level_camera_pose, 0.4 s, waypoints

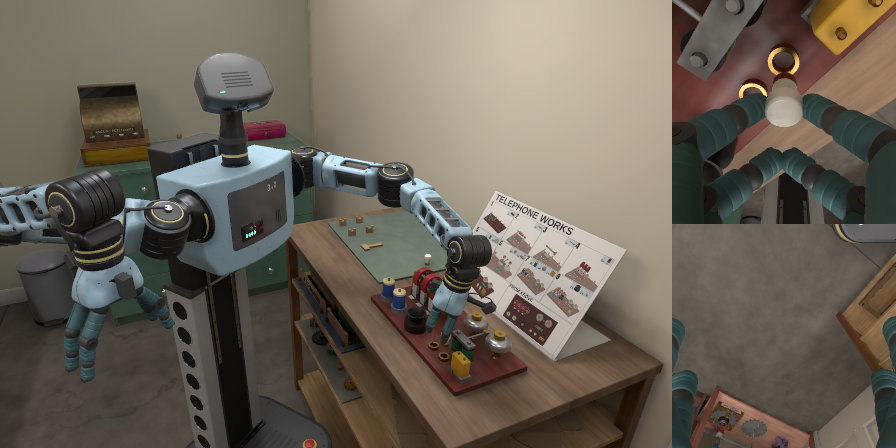R -316 423 531, 0 100 1, 53 -1 85, 112, tips 19 -66 131, 19 66 131, -19 66 131, -19 -66 131. L 227 642 830, -17 98 11, -46 2 -89, 16, tips 19 16 131, 19 -16 131, -19 -7 128, -19 5 128. Base. Camera 735, 0 41 91, 100 1 0
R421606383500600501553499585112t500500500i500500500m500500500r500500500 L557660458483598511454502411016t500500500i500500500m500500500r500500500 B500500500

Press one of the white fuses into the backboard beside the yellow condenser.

L557667458484598511454503411000t500490496i500517493m500505498r500495498
